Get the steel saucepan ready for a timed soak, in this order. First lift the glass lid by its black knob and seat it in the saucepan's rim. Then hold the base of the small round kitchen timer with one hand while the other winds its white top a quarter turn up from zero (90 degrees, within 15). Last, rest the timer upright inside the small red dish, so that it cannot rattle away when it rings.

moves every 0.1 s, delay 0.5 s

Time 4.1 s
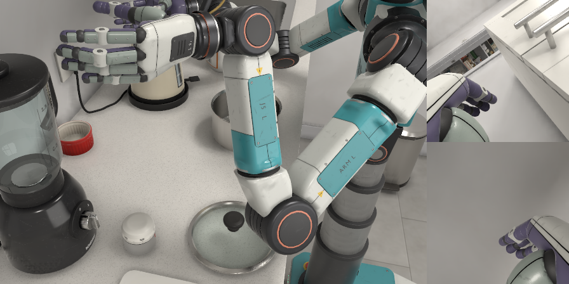C538 R454588482443483419418518554093t515490622i521603619m504605623r487605619l472601598e556641544 L461550370402486513513502599093t515510622i521397619m504395623r487394619l472398598e530634365

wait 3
Re503498500 Le504500501
hold
R501500500e505496499 L501500500e507499501
Re507495499 Le509499501
Re507493499 Le510498502
Re508493499 Le511498502
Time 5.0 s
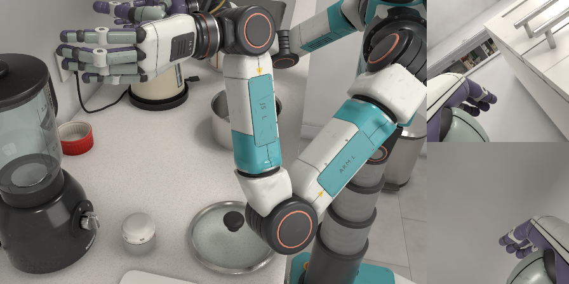C538 R454588482443483419418518554093t515490622i521603619m504605623r487605619l472601598e556641544 L461550370402486513513502599093t515510622i521397619m504395623r487394619l472398598e530634365

Re508492498 Le512497502
R500501500e509491498 Le513497503
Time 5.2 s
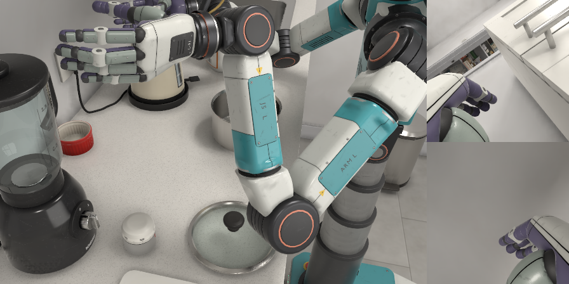C538 R454588482443483419418518554093t515490622i521603619m504605623r487605619l472601598e557640544 L461550370402486513513502599093t515510622i521397619m504395623r487394619l472398598e531634365

Re509490498 Le515497503
Re510489497 Le516496503
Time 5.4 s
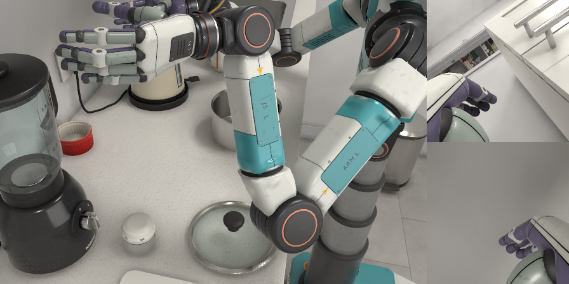C538 R454588482443483419418518554093t515490622i521603619m504605623r487605619l472601598e558639543 L461550370402486513513502599093t515510622i521397619m504395623r487394619l472398598e533633366

Re510488497 Le517495504
Re510487497 Le518494504
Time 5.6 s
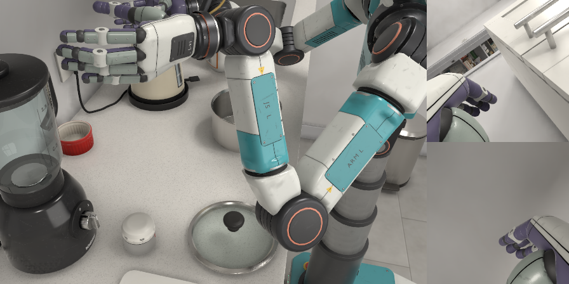C538 R454588482443483419418518554093t515490622i521603619m504605623r487605619l472602598e560637543 L461550370402486513513502599093t515510622i521397619m504395623r487394619l472398598e536632366

Re510487496 Le518493504
Re510487496 Le518493505
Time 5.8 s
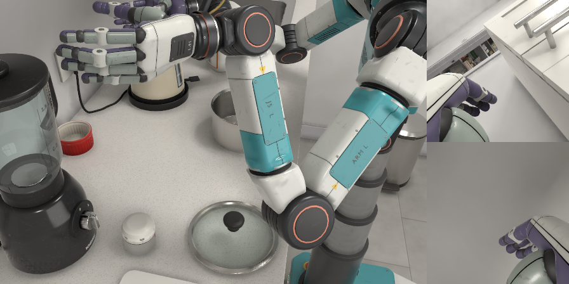C538 R454588482443483419418518554093t515490622i521603619m504605623r487605619l472602598e562635543 L461550370402486513513502599093t515510622i521397619m504395623r487394619l472398598e539631367

Re509486496 Le518492505
Re509486496 Le518491505
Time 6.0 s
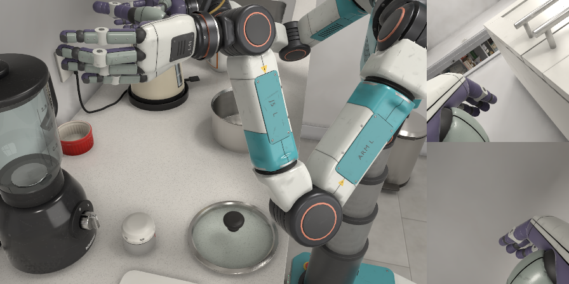C538 R454588482443483419418518554093t515490622i521603619m504605623r487605619l472602598e564632542 L461550370402486513513502599093t515510622i521397619m504395623r487394619l472398598e543630368

Re509486496 Le518491505
Re508486496 Le518491506
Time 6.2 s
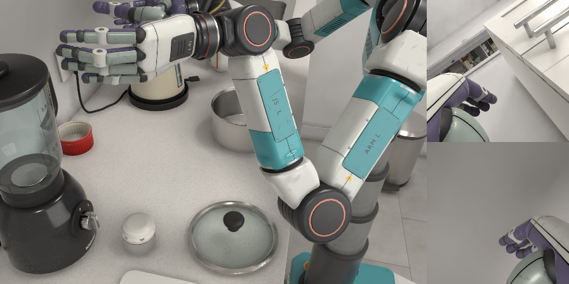C538 R454588482443483419418518554093t515490622i521603619m504605623r487605619l472602598e566629541 L461550370402486513513502599093t515510622i521397619m504395623r487394619l472398598e546629368

Re508486495 Le517490506
Re508486495 Le517489506
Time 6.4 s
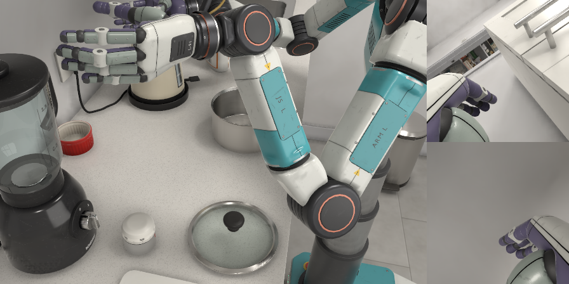C538 R454588482443483419418518554093t515490622i521603619m504605623r487605619l472602598e568626540 L461550370402486513513502599093t515510622i521397619m504395623r487394619l472398598e550627370

Re507485495 Le517489507
Re507485496 Le517488507
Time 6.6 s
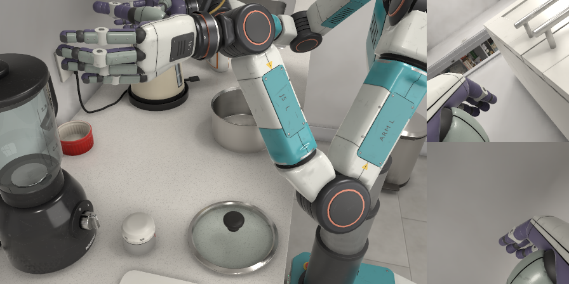C538 R454588482443483419418518554093t515490622i521603619m504605623r487605619l472602598e570623539 L461550370402486513513502599093t515510622i521397619m504395623r487394619l472398598e554625371

Re507484496 Le516488507
R501499500e506484495 Le516487507
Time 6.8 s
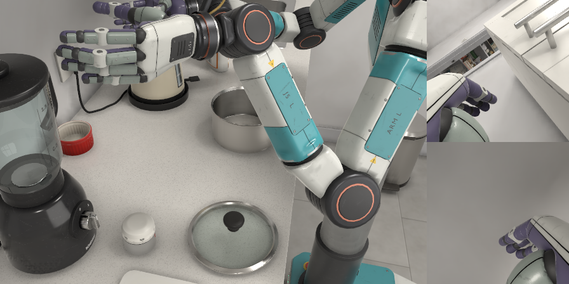C538 R454588482443483419418518554093t515490622i521603619m504605623r487605619l472602598e572620538 L461550370402486513513502599093t515510622i521397619m504395623r487394619l472398598e558622372

Re506484494 Le516486507
Re505484494 Le515485507
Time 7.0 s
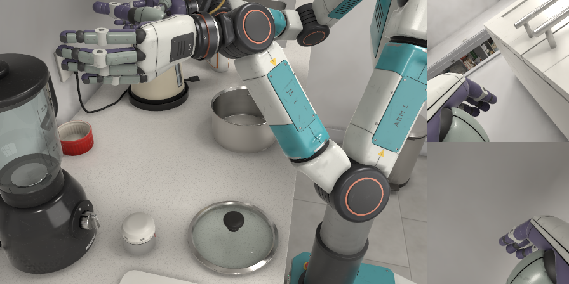C538 R454588482443483419418518554093t515490622i521603619m504605623r487605619l472602598e574616537 L461550370402486513513502599093t515510622i521397619m504395623r487394619l472398598e562620373

Re505484495 Le514486507
Re504486496 Le512488506
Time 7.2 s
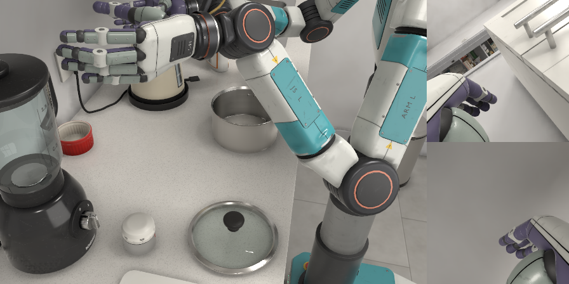C538 R454588482443483419418518554093t515490622i521603619m504605623r487605619l472602598e575613536 L461550370402486513513502599093t515510622i521397619m504395623r487394619l472398598e565617375

Re503489496 L501499500e509490506
Re502491497 Le507491505
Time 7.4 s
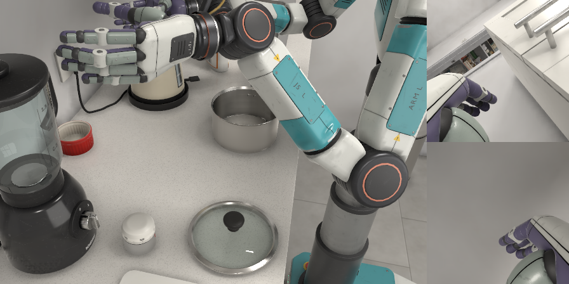C538 R455588482443483419418518554093t515490622i521603619m504605623r487605619l472602598e576609535 L461550370402486513513502599093t515510622i521397619m504395623r487394619l472398598e569614376

Re502492497 Le506492504
hold
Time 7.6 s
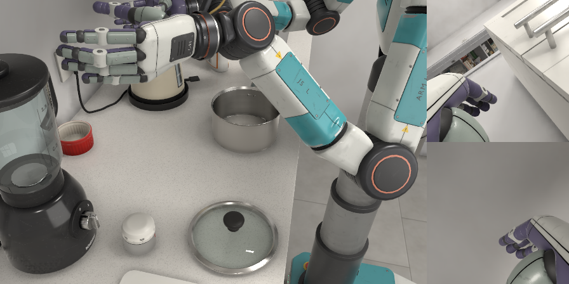C538 R455588482443483419418518554093t515490622i521603619m504605623r487605619l472602598e577606534 L461550370402486513513502599093t515510622i521397619m504395623r487394619l472398598e572611378

R500498500e501495499 L500499500e503495502
Re500495499 Le503495502
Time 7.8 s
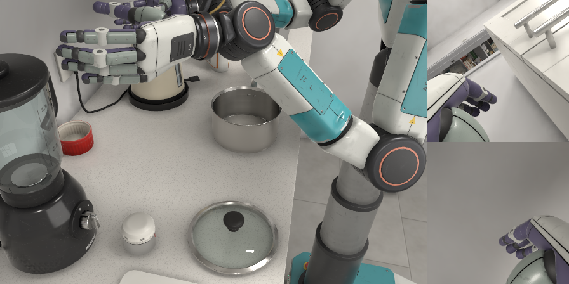C538 R455588482443483419418518554093t515490622i521603619m504605623r487605619l472602598e578603533 L461550370402486513513502599093t515510622i521397619m504395623r487394619l472398598e574609379

hold
hold
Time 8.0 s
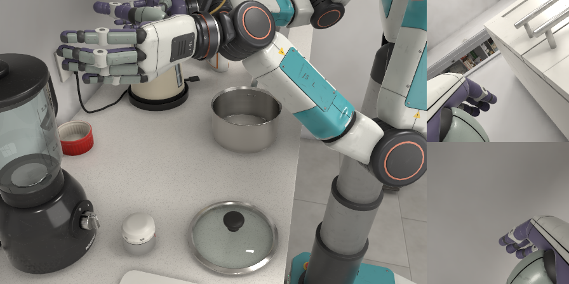C538 R455588482443483419418518554093t515490622i521603619m504605623r487605619l472602598e579601532 L461550370402486513513502599093t515510622i521397619m504395623r487394619l472398598e575607380

hold
hold
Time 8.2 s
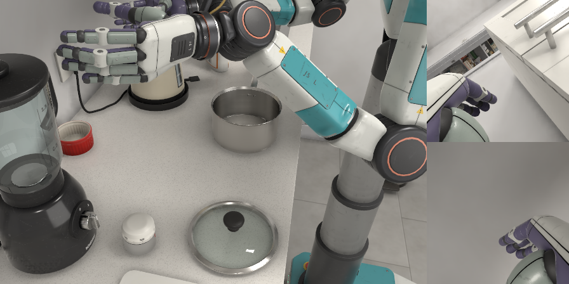C538 R455588482443483419418518554093t515490622i521603619m504605623r487605619l472602598e579601532 L461550370402486513513502599093t515510622i521397619m504395623r487394619l472398598e576606381

L504505505496500498500t500499500i500501500m500501500r500501500l500501500
L509512510492500495500t500496500i500504501m500504500r500505500l500503502
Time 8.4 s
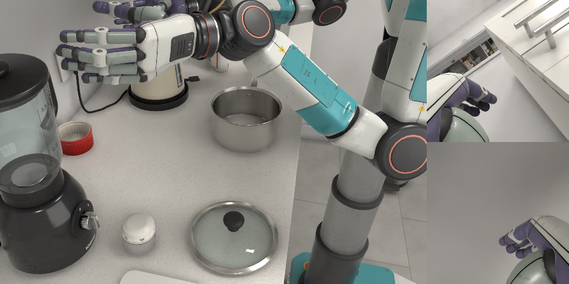C538 R454588482443483419418518554093t515490622i521603619m504605623r487605619l472602598e579600532 L461550370402486513513502599093t515510622i521397619m504395623r487394619l472398598e576605381

L515521516487499492500t500492500i500507502m500508500r500508500l500505503
L519529521482499489500t500490500i500509503m500510500r500510500l500507504e532500497
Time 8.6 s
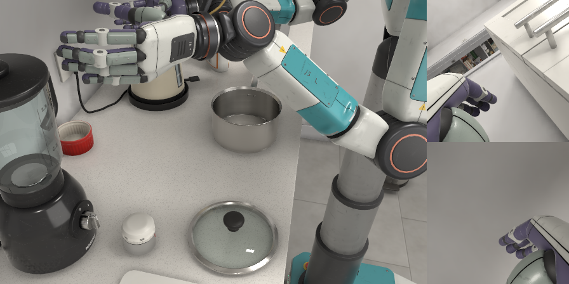C538 R454588482443483419418518554093t515490622i521603619m504605623r487605619l472602598e579600532 L461550370402486513513502599093t515510622i521397619m504395623r487394619l472398598e576605381

L523537524477500486500t500489500m500511500r500510500l501507503e539497491
L526541525474502484500t500489500i500506502m500511500r500511500l501507503e542494488
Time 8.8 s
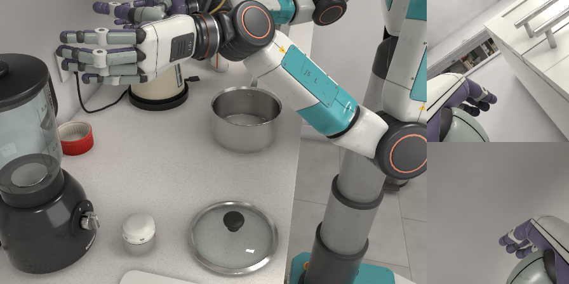C538 R454588482443483419418518554093t515490622i521603619m504605623r487605619l472602598e579600532 L462551371402488513513504599093t515510622i521397619m504395623r487395619l472399599e577606381

L528542523472504484500t500490500i500506501m500505500r500504500l500508503e542490484
L528541520471505484500t500497500m500505500r500504500e539485479
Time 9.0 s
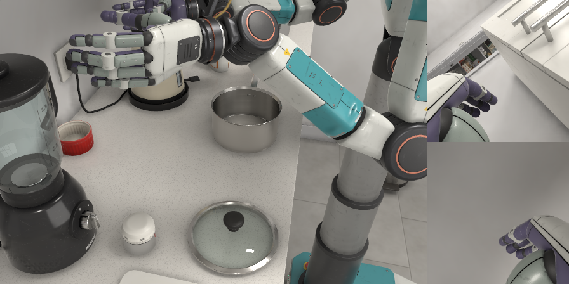C538 R454588482443483419418518554093t515490622i521603619m504605623r487605619l472602598e579600532 L465556374401495513513512598092t515506622i521400620m504399623r488399620l472401600e582606381

L527540517471507484500i500504501m500504500r500503500l500502501e534480474
L526538513471509484500t499500500i500504500r500504500l500501500e529476470
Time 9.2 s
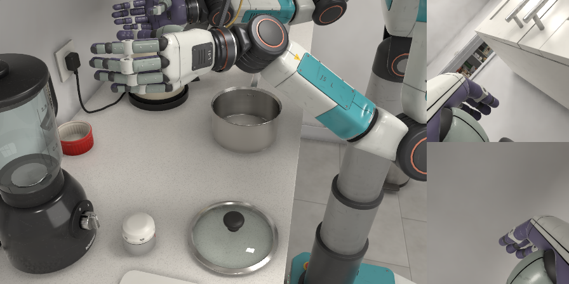C538 R454588483443483419418518554093t515490622i521603619m504605623r487605619l472602598e579600532 L469564379401508513514528595079t515500622i521406622m504405623r488405620l472406602e591606379

L525536509472511484500t500498500m500502500e524472466
L525534505473512484500i500502500m500501500e518468462
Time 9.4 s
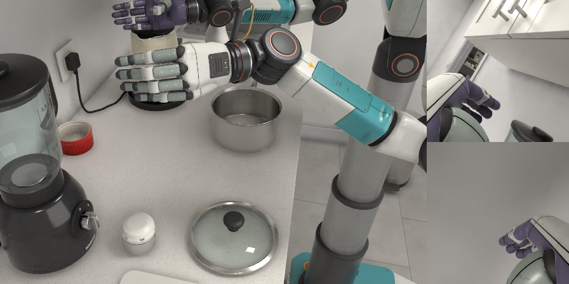C538 R454588482443483419418518554093t515490622i521603619m504605623r487605619l472602598e579600532 L477577385404526511523549584066t515492622i521410623m504411623r488411620l472411604e600604376

L524531502473513485500t501486499i500507501m500504500e511464459
L523530499474514485500t500499500i500501500m500500499l500498500e505460458
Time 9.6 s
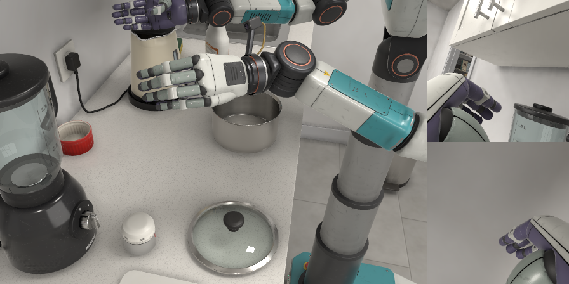C538 R454588482443483419418518554093t515490622i521603619m504605623r487605619l472602598e579600532 L482584388407537510531560574065t515492622i521412623m504413623r488412620l472413605e608600371

L522528496475516484500i500499500m500499500l501502501
L522526493475517484500l501501501
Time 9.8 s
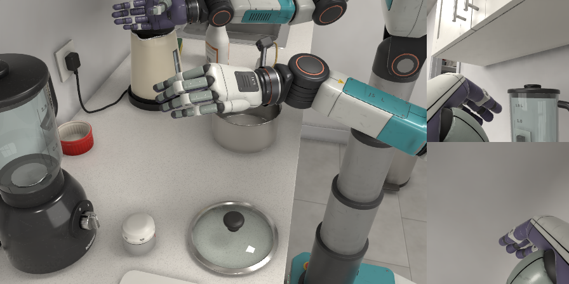C538 R454588482443483419418518554093t515490622i521603619m504605623r487605619l472602598e579600532 L488592390413549508544569557062t515492622i521414623m504415623r488414620l472413605e613594364

L522525492476517484500l500501500
L521526492476517484500e474451464
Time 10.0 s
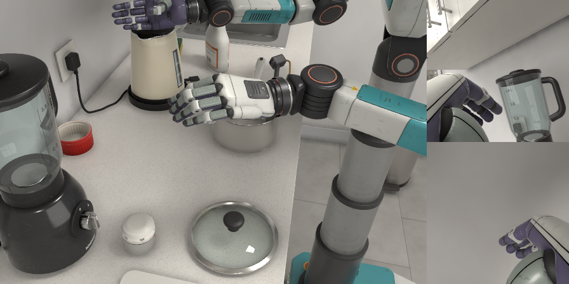C538 R455588482443483419418518554093t515490622i521603619m504605623r487605619l472602598e579600532 L493600391420560504557573537058t515489622i521416623m504416623r488414620l472414605e616586355

L520526493475517484500e465453468
L519527493475517484500e459457474
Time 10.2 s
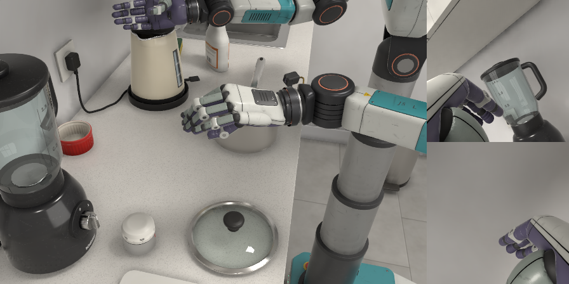C538 R454588482443483419418518554093t515490622i521603619m504605623r487605619l472602598e579599532 L498607390428570500569571515056t515487622i521417623m504416622r488414620l472413605e616576346

L517528494476517484500e449461480
L513528496477516485500e442469487
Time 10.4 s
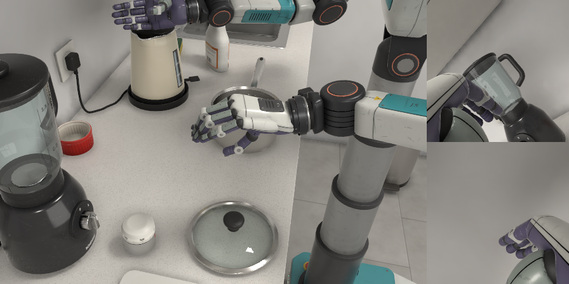C538 R454588482443483419418518554093t515490622i521603619m504605623r487605619l472602598e579599532 L504613388437577496577563493060t515489622i521415623m504415623r488415620l473414605e613566338

L507526497479514487500
L503523497482512488500
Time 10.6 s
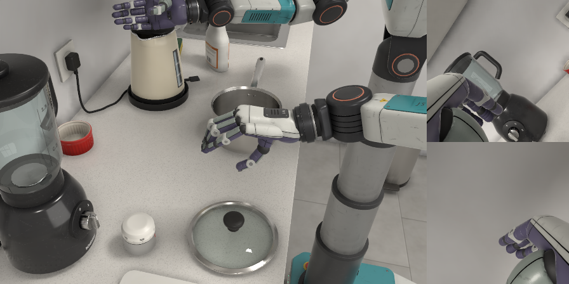C538 R455588482443483419418518554093t515490622i521603619m504605623r487605619l472602598e579600532 L508619386445583488582550471060t515490622i521415623m504415623r488415620l472414605e606556330

L501517498487509491500
L500511499492506495500
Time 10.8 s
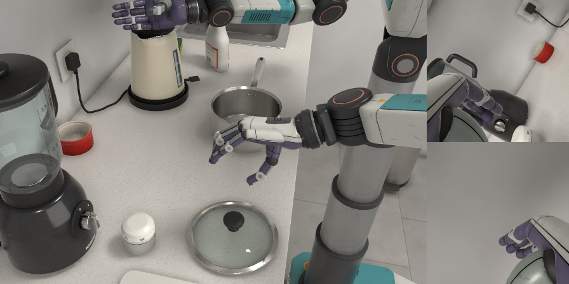C538 R455588482443483419418518554093t515490622i521603619m504605623r487605619l472602598e579600532 L513625384453586479582533453060t515490622i521415623m504415623r488415620l472414605e596547326

L501505500497503497500
hold
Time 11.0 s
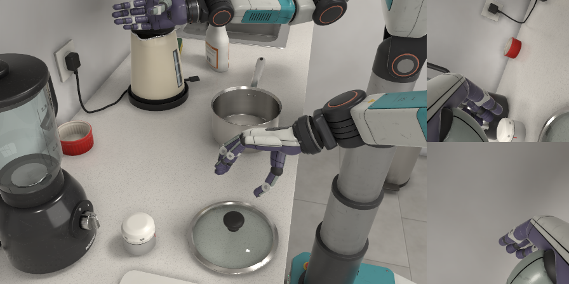C538 R454588482443483419418518554093t515490622i521603619m504605623r487605619l472602598e579600532 L514631383459586470578516440060t515490622i521415623m504415623r488415620l472414605e584543325

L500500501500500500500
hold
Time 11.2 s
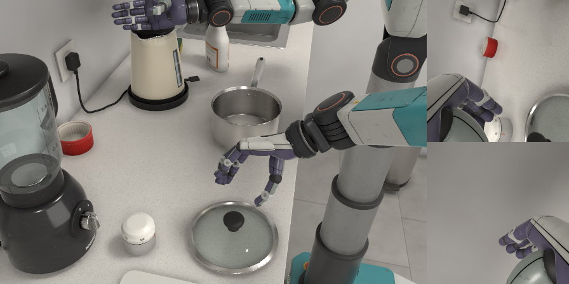C538 R454588482443483420418518554093t515490622i521603619m504605623r487605619l472602598e579600532 L515635382462585463574504433060t515490622i521415623m504415623r488415620l472414605e578543325

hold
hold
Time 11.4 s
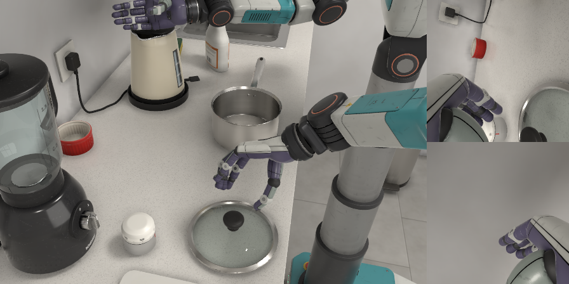C538 R455588482443483419418518554093t515490622i521603619m504605623r487605619l472602598e579600532 L515637382463585462573500431060t515490622i521415623m504415623r488415620l472414605e577543325

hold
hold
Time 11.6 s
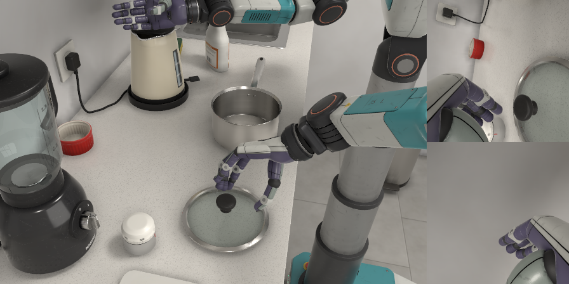C538 R454588482443483419418518554093t515490622i521603619m504605623r487605619l472602598e579600532 L515637382464585462572500431060t515490622i521415623m504415623r488415620l472414605e577544325

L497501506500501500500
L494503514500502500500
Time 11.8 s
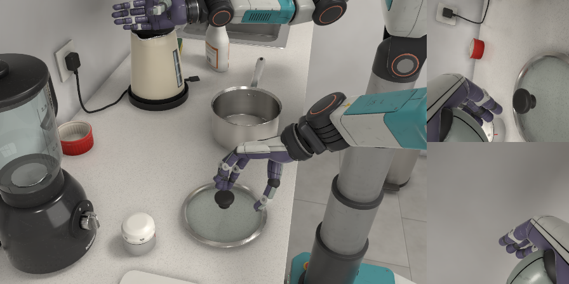C538 R454588482443483419418518554093t515490622i521603619m504605623r487605619l472602598e579600532 L515637382463585462572500431060t515490622i521415623m504415623r488415620l472414605e577544325

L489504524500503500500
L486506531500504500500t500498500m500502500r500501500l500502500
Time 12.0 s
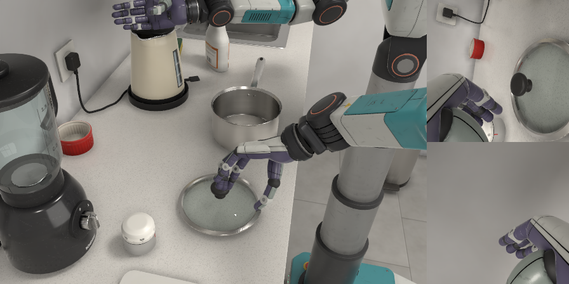C538 R454588482443483419418518554093t515490622i521603619m504605623r487605619l472602598e579600532 L515637382463585462573500431060t515490622i521415623m504415623r488415620l472414605e578544325

L485510533500505500500t500495500i500504500m500505500r500504500l500504501
L486514529500505500500l500503501
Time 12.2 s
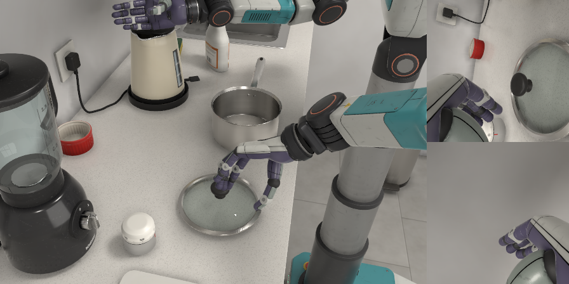C538 R454588482443483419418518554093t515490622i521603619m504605623r487605619l472602598e579600532 L514637383463585462572500431060t515490622i521415623m504415623r488415620l472414605e578545326

L490517517r500504500l500499500
L495519506t500501500i500498500m500501500l500501500
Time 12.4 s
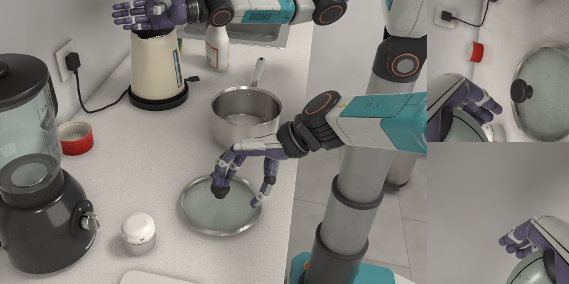C538 R454588482443483419418518554093t515490622i521603619m504605623r487605619l472602598e579600532 L512638388463585462571500429060t515490622i521415623m504415623r488415620l472414605e580552328

L498517500t501492498i500504500m500503499
L499513499t500502500i500500499m500501500l500501500
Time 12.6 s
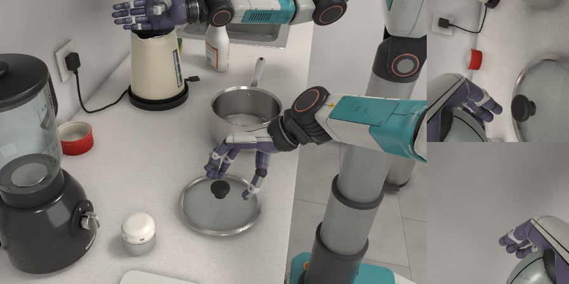C538 R454588482443483419418518554093t515490622i521603619m504605623r487605619l472602598e579600532 L509640396461585464568500427057t515488622i521415623m504416623r488416620l472416606e580561331

L500507499t500499500i500499500l500501500
L500502500t501488498i500505500m500504500
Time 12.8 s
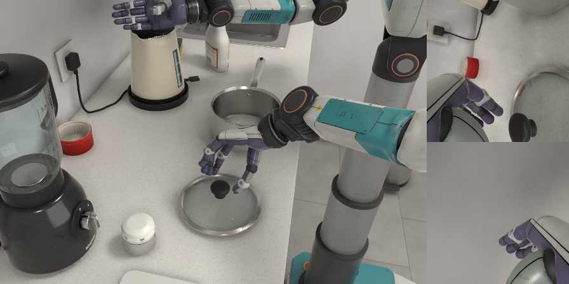C538 R454588482443483419418518554093t515490622i521603619m504605623r487605619l472602598e579600532 L506644400461585464566499425052t515485622i521418623m504419623r488418620l472417606e580568335

Lt500501500i500501500m500499500l501503501
Ll501502501
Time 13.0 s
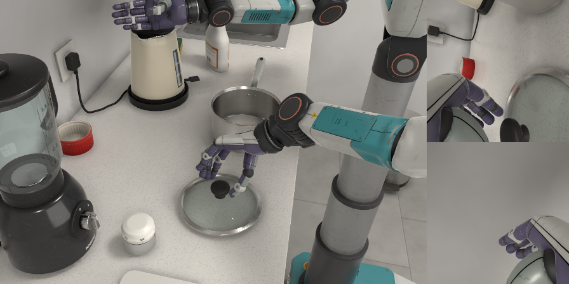C538 R454588482443483419418518554093t515490622i521603619m504605623r487605619l472602598e579600532 L505648400461585464566500425051t515485622i521417623m504420623r488419620l472417606e580571336

Lt499508501
Lt500501500i500503500m500503500r500503500l500498500
